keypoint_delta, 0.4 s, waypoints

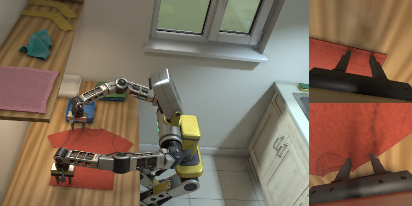R -277 1417 1360, 0 100 0, -100 0 -1, 50. L -276 1418 974, 1 100 0, -100 1 0, 50. Base. Camera 2226, 9 64 76, 99 -14 0

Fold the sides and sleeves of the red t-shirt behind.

R502513502 L503514501 B500500500
